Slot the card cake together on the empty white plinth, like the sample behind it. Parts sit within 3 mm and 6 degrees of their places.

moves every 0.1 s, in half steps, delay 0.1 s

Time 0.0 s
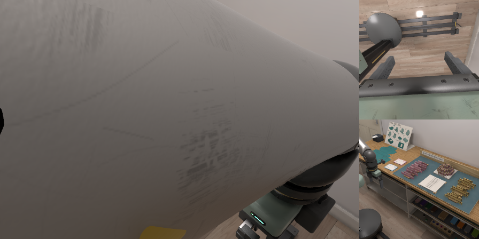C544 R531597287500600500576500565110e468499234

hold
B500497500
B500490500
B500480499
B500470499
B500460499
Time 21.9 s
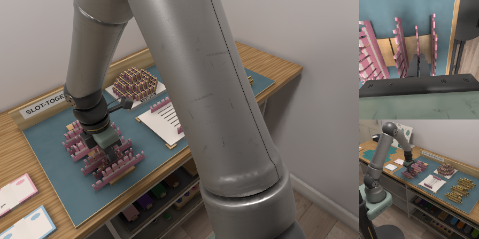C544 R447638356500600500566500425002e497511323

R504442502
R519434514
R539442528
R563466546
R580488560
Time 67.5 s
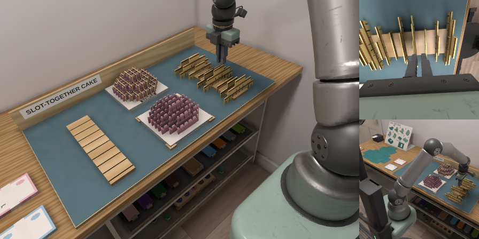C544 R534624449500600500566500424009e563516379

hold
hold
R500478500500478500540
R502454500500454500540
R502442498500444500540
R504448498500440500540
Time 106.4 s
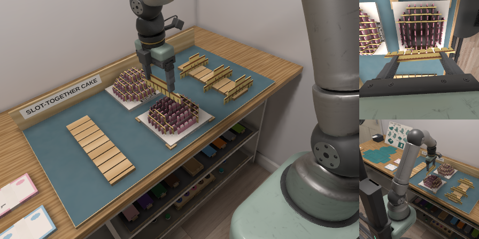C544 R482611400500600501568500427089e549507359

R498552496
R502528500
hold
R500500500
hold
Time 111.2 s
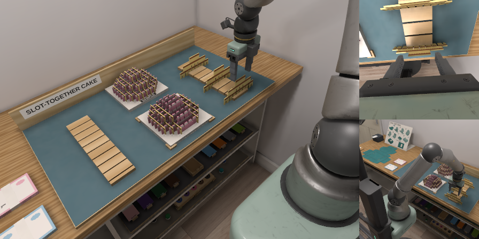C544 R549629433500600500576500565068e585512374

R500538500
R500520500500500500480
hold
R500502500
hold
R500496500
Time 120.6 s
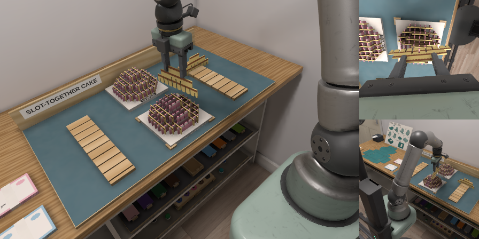C544 R493607408500600500573500431053e557506361

R491522493500510500500
R498510498
hold
hold
R500500500
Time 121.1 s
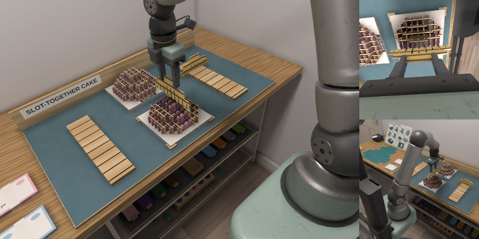C544 R489611405500600500565500424053e555506362

hold
R500502500
R500508500
R500522500
R500536500
R498540500
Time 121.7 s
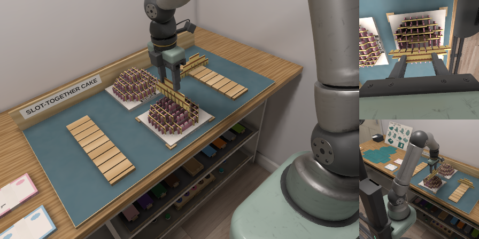C544 R489615405500600500565500424053e554507363

R498540500
R500536500
R502532500
R500532500
R498532500
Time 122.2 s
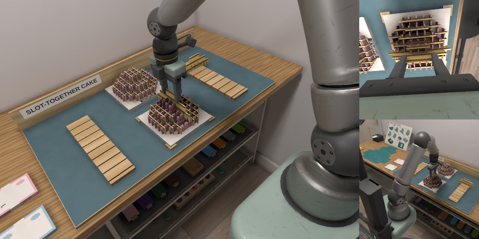C544 R489625405500600500565500424053e551510367

R500532500e494514519
R502528500
R502518500
hold
hold
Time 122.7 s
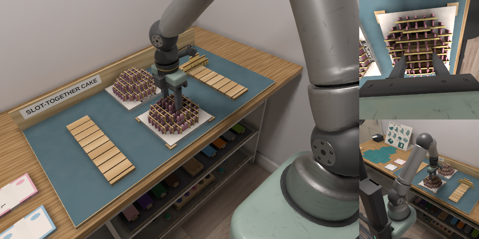C544 R489632404500600500565500424053e549513371

hold
R500500500500500500510
R500500500500500500509
hold
hold
R500484500
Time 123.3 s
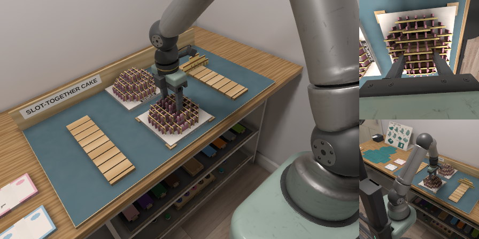C544 R489632404500600500565500424062e549513371

R500458500
R512448519500486500500
R534458555500460500500
R547472586498444500500
R546486598498436500500e541526552
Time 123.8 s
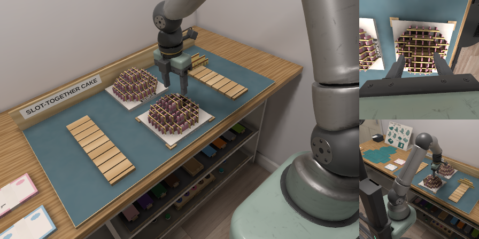C544 R495621416500600500582500443062e556512372

R538496605500434500506e538538563
R533504609502434500500e531546567
R529508612502434500500e525554568
R527512612500434500500e521562568
R527514610500434500500e516568565
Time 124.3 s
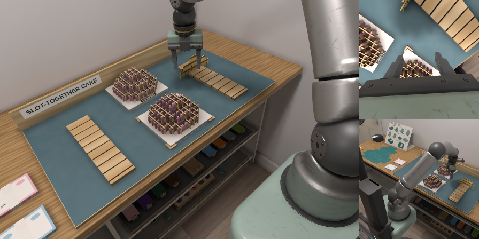C544 R504622443500600500600500497068e564522386

R523516610502432500500e510574563
R520518607502436500500
R518520599502442500500
R514516579502452500500
R509512555502464500500
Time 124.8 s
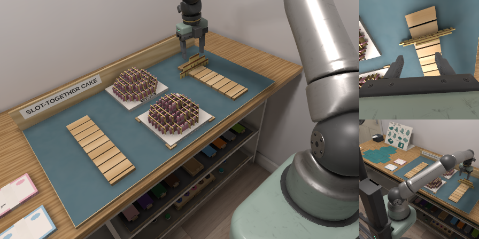C544 R510626472500600500584500554068e565543403

R503508534502478500500
hold
R500500502500498500500
hold
hold
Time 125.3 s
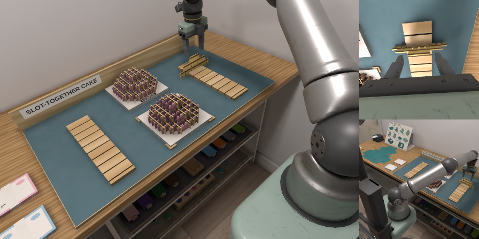C544 R511628478500600500576500565068e563550407

R498522498
R498542498
R498538500
R500518500500500500480
R500508500
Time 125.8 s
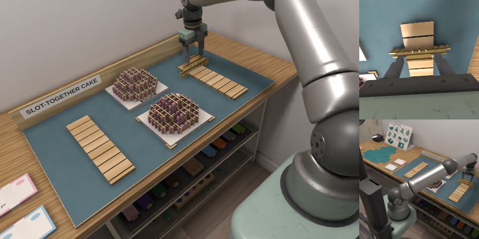C544 R510634478500600500576500565068e563553408

hold
hold
R500496500
R500470500500500500493
R500440496500502500504e505476489
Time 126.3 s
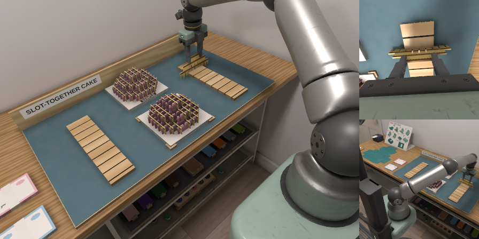C544 R510634478500600500576500565053e563553408

R496424476500516500500e510456479
R489424453500532500500
R482436423500546500500
R478452402500558500500
R478462394500562500500
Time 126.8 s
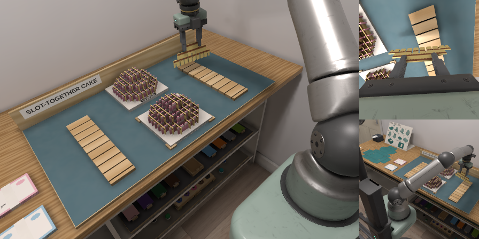C544 R507615465500600500591500541053e565538400

R475468390498562500500
R473472388498562500500e493434432
R469474388498564500500
R467478391498564500500
R463484391500562500500
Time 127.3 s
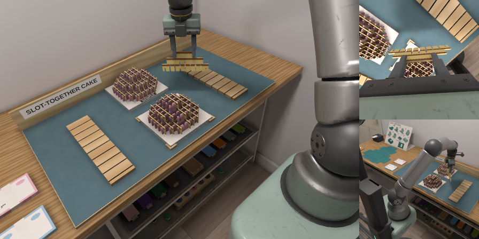C544 R500607434500600500598500481053e564517380

R461490391500562500500
R457496394498562500500
R457508410498556500500e478484462
R459518430500546500500
R470524457500530500500
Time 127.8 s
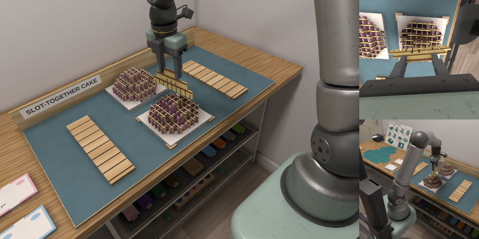C544 R489607406500600500573500432053e557507363

R482526480500516500500
R495518494
hold
R500500500
hold
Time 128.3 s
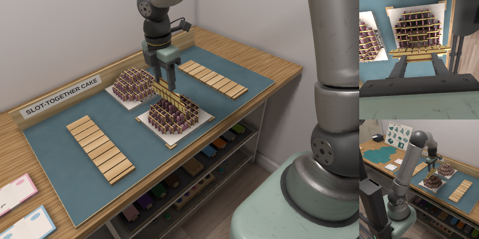C544 R486611402500600500565500424053e554507362

hold
hold
R498502500
R498508500
R500522500
R500534500
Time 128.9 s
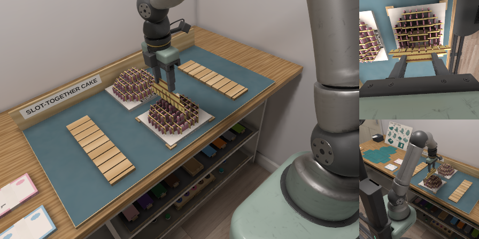C544 R486612402500600500565500424053e553507363

R500540500
R500540500
R500536500
R500534498
R500532500
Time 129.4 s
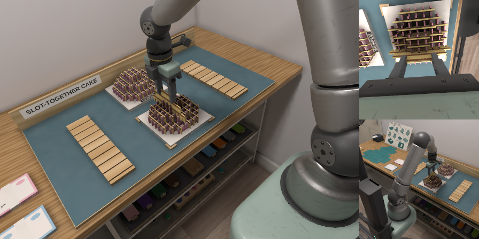C544 R486623402500600500565500424053e550511367

R502532500
R500530500e496512520
R500528500e496512518
R500518500
hold
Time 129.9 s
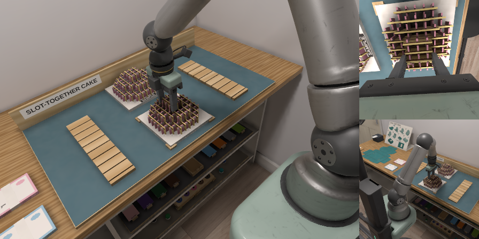C544 R486631402500600500565500424053e548514372

R500500500
hold
R500500500500500500510
R500500500500500500509
R500496500
R500472500
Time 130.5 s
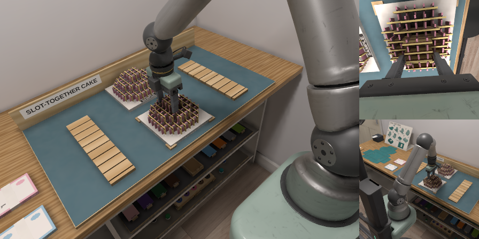C544 R486632402500600500565500424062e548514372

R500446500500500500540
R500422500500500500540
R500412502500500500540
R500428500
R500452500
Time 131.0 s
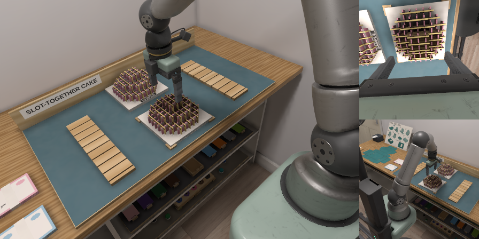C544 R486615402500600501565500424110e552508364

R500478500
hold
hold
hold
hold
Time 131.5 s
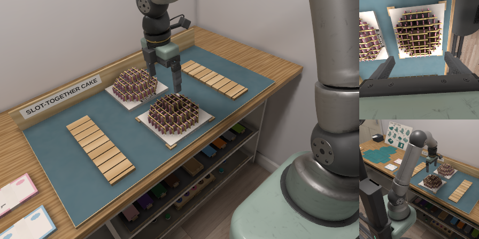C544 R486609402500600500565500424110e554506361

hold
hold
hold
hold
hold
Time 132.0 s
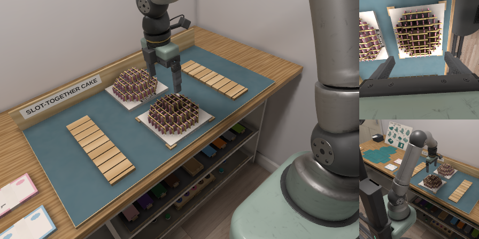C544 R486609402500600500565500424110e554507361

hold
hold
hold
hold
hold
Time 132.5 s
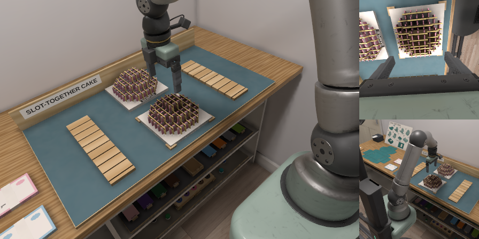C544 R486609402500600500565500424110e554507361

done
